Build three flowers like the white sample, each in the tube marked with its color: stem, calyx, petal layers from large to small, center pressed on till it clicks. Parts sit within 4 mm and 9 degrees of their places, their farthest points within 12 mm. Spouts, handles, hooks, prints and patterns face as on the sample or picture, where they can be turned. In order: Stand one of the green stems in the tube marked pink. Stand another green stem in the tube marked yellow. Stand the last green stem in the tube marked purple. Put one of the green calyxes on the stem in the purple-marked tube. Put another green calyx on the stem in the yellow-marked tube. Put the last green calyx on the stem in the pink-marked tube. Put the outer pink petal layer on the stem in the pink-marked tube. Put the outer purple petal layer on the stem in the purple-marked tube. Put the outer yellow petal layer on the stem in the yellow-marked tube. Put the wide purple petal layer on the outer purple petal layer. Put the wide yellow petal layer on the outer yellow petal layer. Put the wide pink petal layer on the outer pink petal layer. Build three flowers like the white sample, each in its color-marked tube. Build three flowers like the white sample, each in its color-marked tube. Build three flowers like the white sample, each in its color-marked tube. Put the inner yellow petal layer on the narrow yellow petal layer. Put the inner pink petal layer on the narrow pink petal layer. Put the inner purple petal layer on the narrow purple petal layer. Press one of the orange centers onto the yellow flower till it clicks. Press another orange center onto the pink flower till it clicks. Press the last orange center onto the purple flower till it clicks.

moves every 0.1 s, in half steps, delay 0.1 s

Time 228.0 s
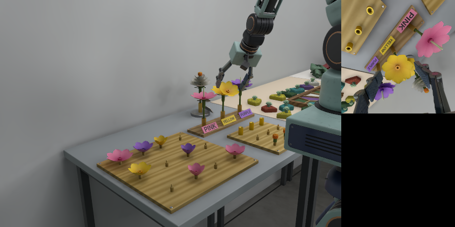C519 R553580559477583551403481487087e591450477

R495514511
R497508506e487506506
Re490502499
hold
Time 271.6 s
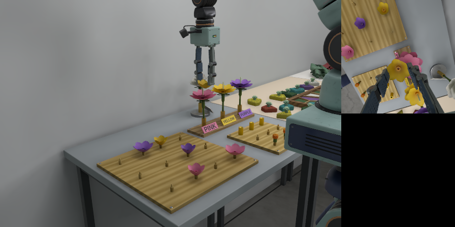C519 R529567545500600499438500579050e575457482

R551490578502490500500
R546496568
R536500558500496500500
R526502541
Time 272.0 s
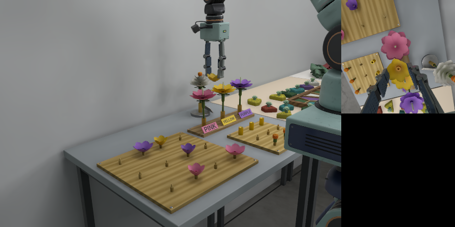C519 R539566561500600499434500575050e578462490

R515502524
R508502513
hold
hold
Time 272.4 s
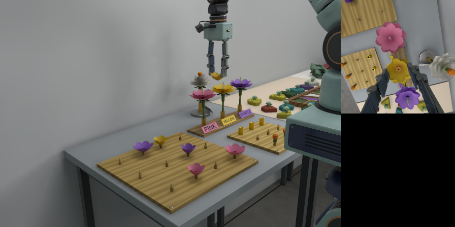C519 R542566564500600500434500575050e579463492

hold
R507500505
R515500510
R522502515
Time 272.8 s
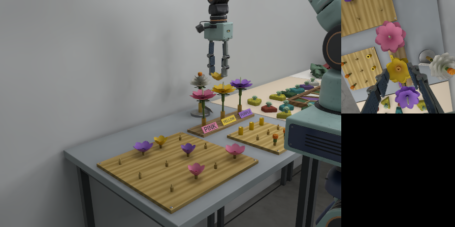C519 R543566565500600500434500575050e579463492

R525504517
R520506513
R514506510
R507508505
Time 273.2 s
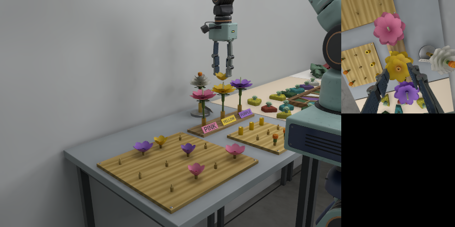C519 R547567568500600500434500575050e581464494

R504514501
R502518500
R500520500
R500526500
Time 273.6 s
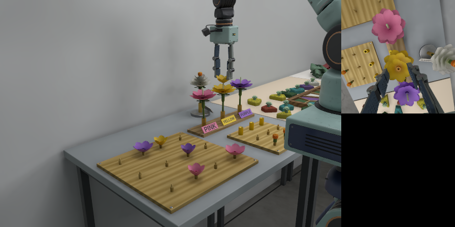C519 R548571569500600500434500575050e581465495

R500530500
R500524500
R500516500
hold
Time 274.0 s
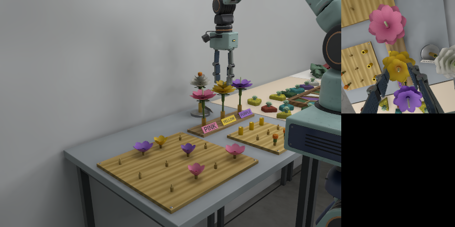C519 R548576569500600500434500575050e580467497

R500502500
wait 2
R500500500500500498522
hold
R498500500500500500500
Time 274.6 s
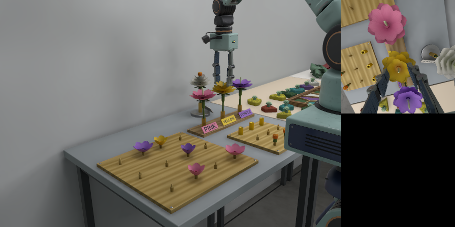C519 R548577569500600500434500575055e580467497

R500500502
hold
R500500500
R500498500
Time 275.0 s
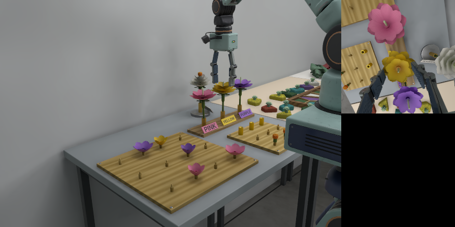C519 R548577569500600500434500575072e580467497

R500492500
R500478500
R500462500
R486458486
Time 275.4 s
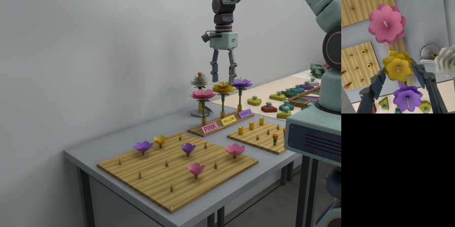C519 R548574569500600500434500575072e580466497

R461466463500502500500
R440482442500504500500
R428498433500508500500
R428510431500512500500
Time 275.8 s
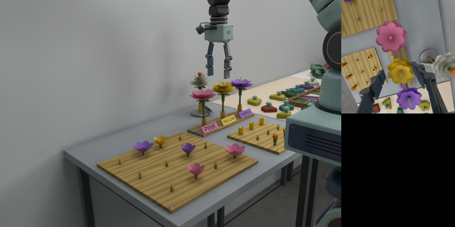C519 R540567561500600500435500576072e579462491

R426518429500514500500
R428522431500514500500
R428524433500514500500
R428526431500514500500
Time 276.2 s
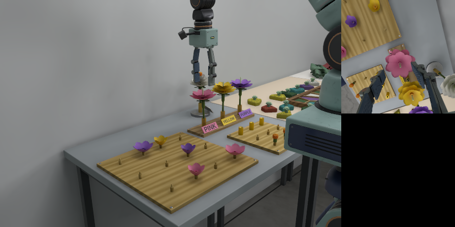C519 R522571544500600501444500583072e569460483

R432528433498512500500
R431530435498512502500
R431534435500514500500
R430536433500514500500e450516475
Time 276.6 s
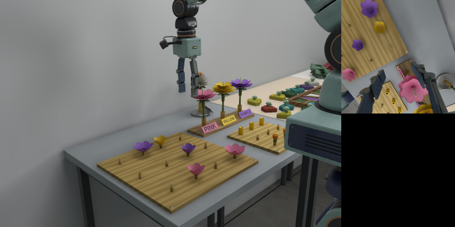C519 R507578529500600500453500588072e561462478

R431538435500512502500
R433540437500512502500
R433542437500514500500
R433546437500514500500
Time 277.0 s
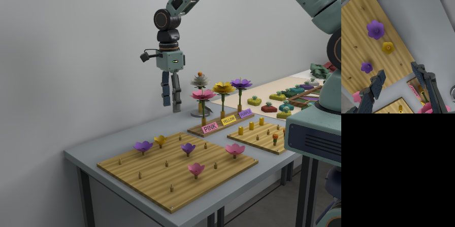C519 R492587514500600500462500593072e549467473

R435548440500512502500
R440550442500512502500
R442552443500510500500
R449546452500506502500
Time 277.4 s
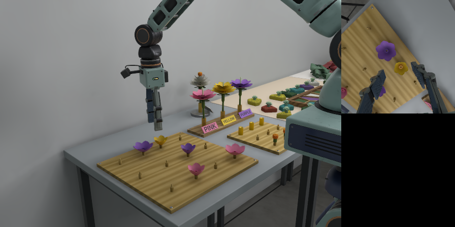C519 R478597501501600500472500596072e538476469

R465536466500504502500
R482520484
R493508495
hold
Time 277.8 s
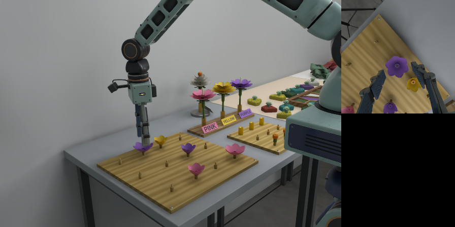C519 R471604495501600500474500597072e534480467

hold
hold
R500506498
R497514496500502500500
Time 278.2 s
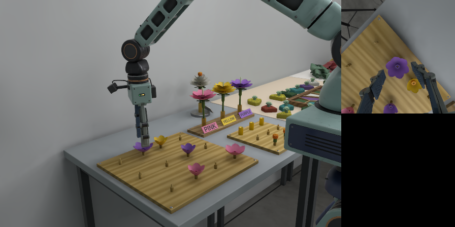C519 R471605494500600500474500597072e534480467

R498522498
R500522500
R500514500
R500504500
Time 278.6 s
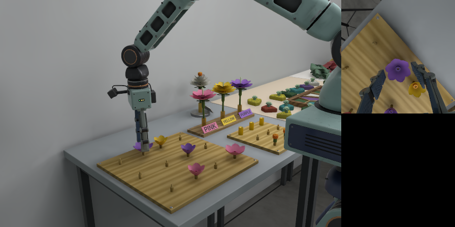C519 R471609494500600500475500597072e533483467

hold
hold
R500500500500500500478
hold
hold
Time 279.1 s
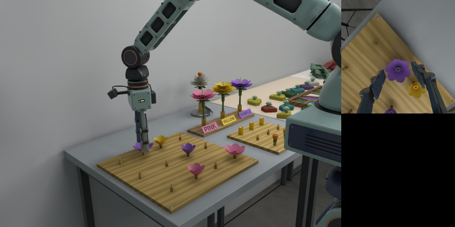C519 R471609494500600500475500597065e533483467

hold
hold
hold
hold
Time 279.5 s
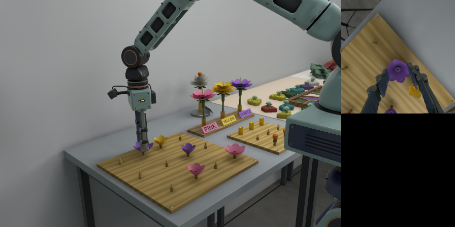C519 R471609494500600500475500597050e533483467

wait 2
R500496500
R500488500
R500474500
R502458502
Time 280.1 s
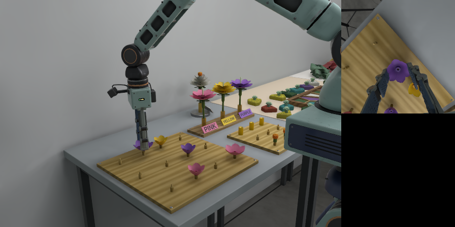C519 R471606494500600500475500597050e534481467

R516440516
R533430532500498500500
R547432546500494500500
R556438553498492498500
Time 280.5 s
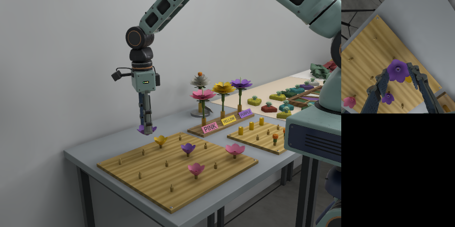C519 R477592500500600501473499596050e542472468

R560444556498490498500
R563448560500488500500
R565452564500488500500
R567458563500490498500
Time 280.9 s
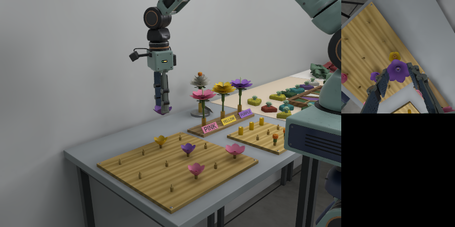C519 R489581512499600500466500594050e551465471

R569462565500490498500e540480513
R570466567500488500500
R570468567500488500500
R570472567500490498500
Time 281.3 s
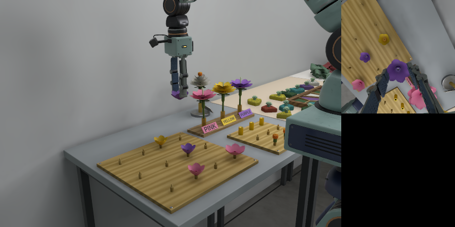C519 R504573527499600500458500591050e561460475

R570476569500490498500
R570480569500488498500
R572482569500488500500
R574484569500488500500
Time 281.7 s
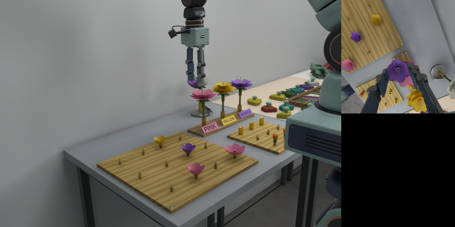C519 R522567544500600500449500586050e571459482

R574486573500488500500
R574492571500488498500
R572496571502490500500
R572496571502490500500
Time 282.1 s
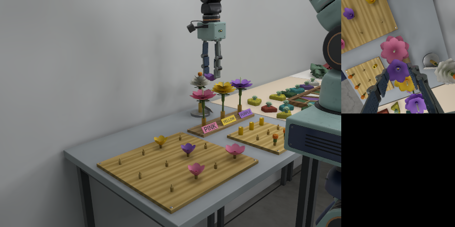C519 R536565558500600499442500582050e576460487

R574498571500488500500
R572502571500488500500
R572506571500490500500
R567508565502494498500
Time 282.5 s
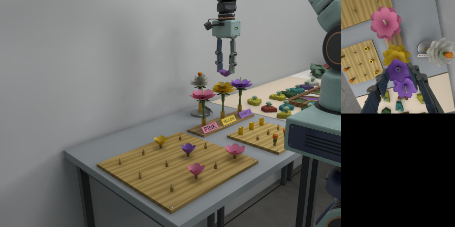C519 R555565576500600499435500576050e584467498

R551508550502496498500
R533504532
R516502516
hold
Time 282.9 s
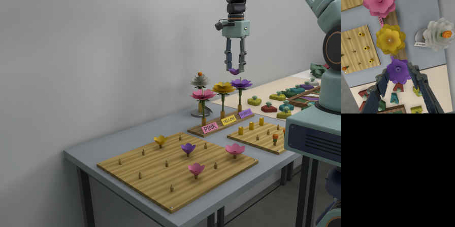C519 R563566584500600500434500575050e587471503

hold
hold
hold
R509500505
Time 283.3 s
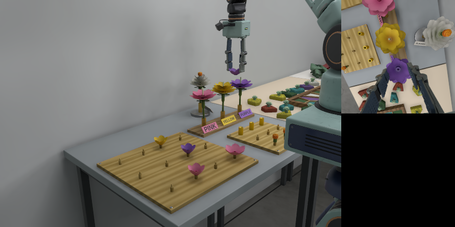C519 R563566584501600500434500575050e587471503

R516502512
R522504515
R525504517
R520504515
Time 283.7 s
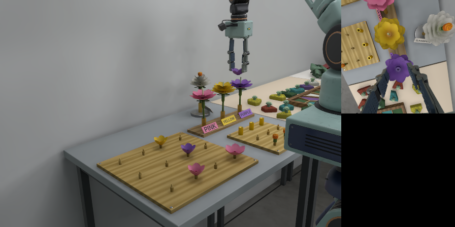C519 R567567587501600500434500575050e588473505

R514508510
R507512505
R502514502
R500516500
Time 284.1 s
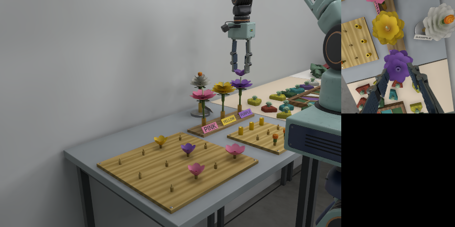C519 R569569588500600500434500575050e589475506

R500520500
R500526500e493506505
R500530502e493510505
R498526500e497508505
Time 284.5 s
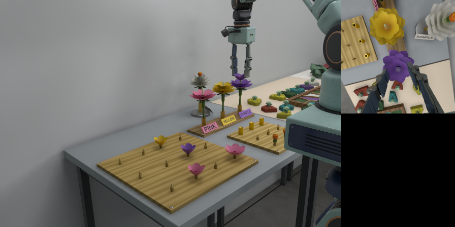C519 R569575588501600500434500575050e588476507

R500518500e499506504
R500506500
hold
hold
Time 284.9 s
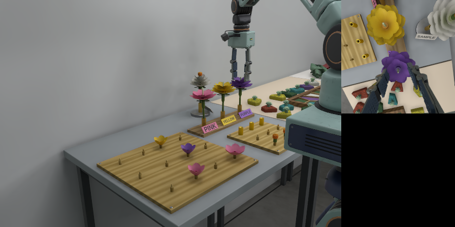C519 R569577588501600500434500575050e588477508

R500500500500500500522
hold
hold
hold
R500498500
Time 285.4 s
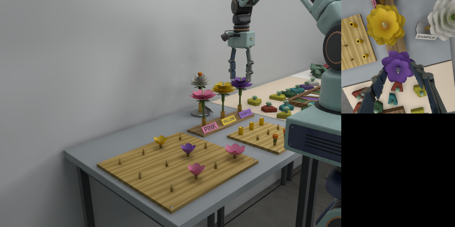C519 R569577588501600500434500575071e588477508

R500494500
R500486500
R500470500
R497458494
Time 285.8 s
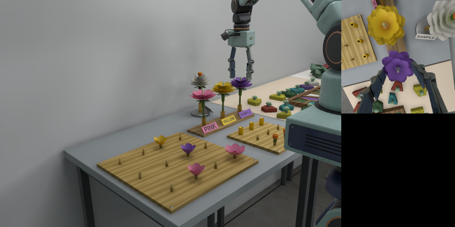C519 R569575588501600500434500575072e588476507

R491462465500502500500
R483472432500504500500
R478488410500508500500
R479504402500510500500
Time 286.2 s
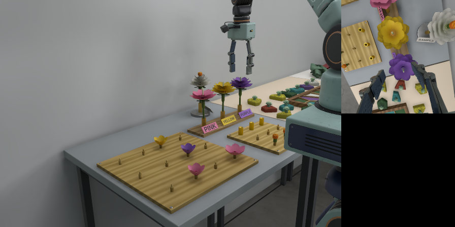C519 R567568581500600500435500576072e588468500

R478514400498512500500
R476518400498514500500
R477522402498514500500
R477524404498514500500
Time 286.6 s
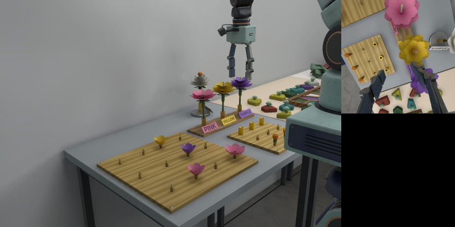C519 R562570559500600501442500581072e587456486

R477526402498514500500
R477528402498512500500
R477532406498512500500
R477534406498514500500
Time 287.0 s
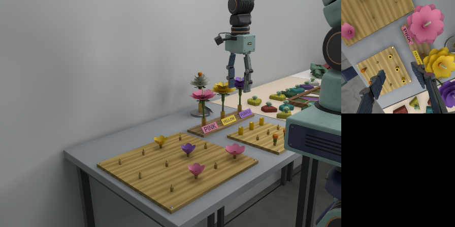C519 R557576537500600501451500587072e586450476

R479536404500514500500
R479538404500514500500
R477540408498514500500
R478542410498512500500
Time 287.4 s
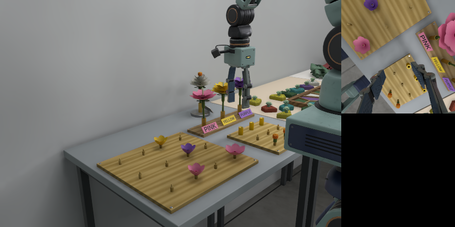C519 R552584516500600501460499592072e584448468

R480546412498512500500
R480548412498514500500
R481550418500512500500
R482550424500510500500
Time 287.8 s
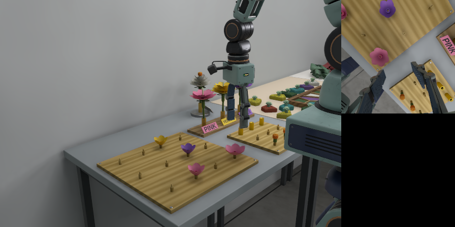C519 R547596494501600500471500596072e575449464

R486540441
R491528465
R498514482
hold
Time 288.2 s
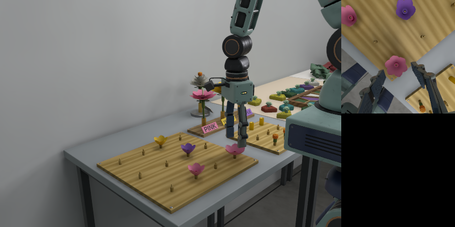C519 R544603484501600501474500597072e568451464

R500500500
hold
R498502500
R498506500
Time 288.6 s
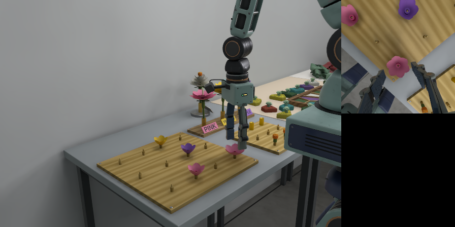C519 R544604483501600500474500597072e568452464

R496514501500502500500
R496520501
R500522500
R502514500
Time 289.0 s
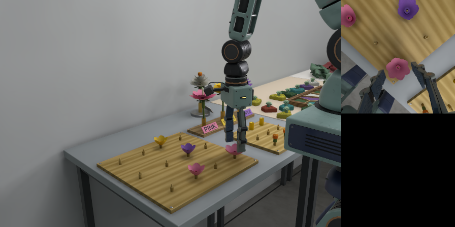C519 R544607483501600500475500597072e565453466

hold
R500500500
hold
R500500500500500502478
hold
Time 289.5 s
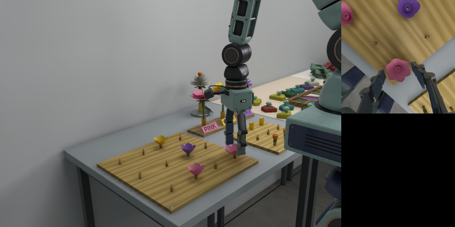C519 R544609483501600500475500597072e564455467

R500500500500500500500
hold
hold
hold
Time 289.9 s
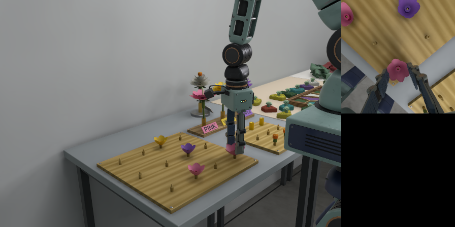C519 R544609483500600500475500597050e564455467

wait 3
R500496500
R500488500
R500474500
R499460504
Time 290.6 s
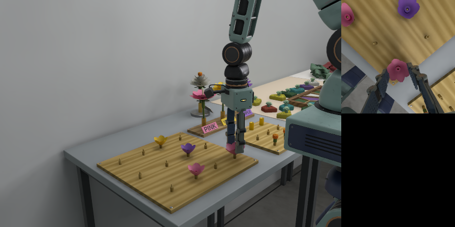C519 R544607483500600500475500597050e567453465

R493444523500496500500e541474472
R486436546500492500500e542476480
R481438565498486500500e536486495
R477442580498480500500
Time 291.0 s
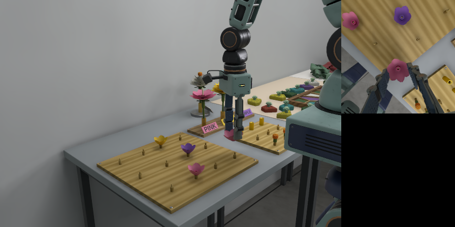C519 R542596488500600500472499596050e574448461

R477448584500476498500
R475450586502476498500
R475454586500476500500
R475456586500476500500
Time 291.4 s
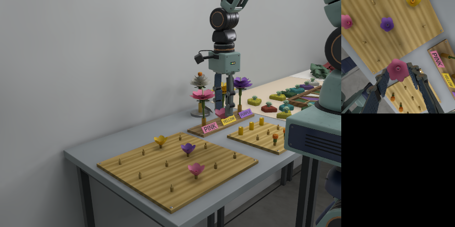C519 R536582508500600500455500589050e578448466

R476456588502478500500
R474456590502478500500
R475460586500478502500
R477462582500480502500
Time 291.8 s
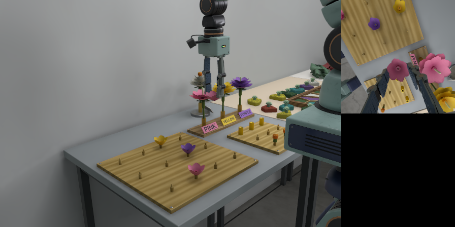C519 R532573525501600500441501581050e577451472

R482472561
R487482540502496500500
R495492519
R499496506
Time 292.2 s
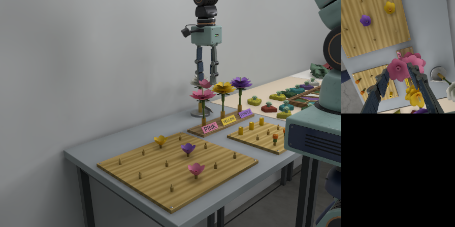C519 R528567540500600500434500575050e575455479

hold
hold
R497502510
R493502523
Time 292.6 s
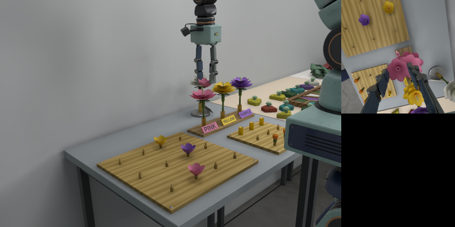C519 R528566540500600500434500575050e575455479

R490504534
R491504536
R494504531
R495506523
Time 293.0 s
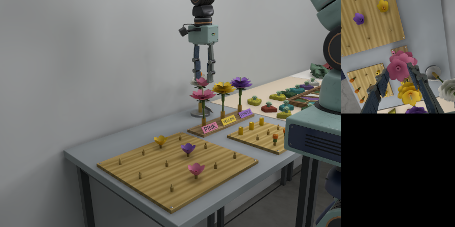C519 R526567547500600500434500575050e573460484

R497510510
R498514502
R500518500
R500520500
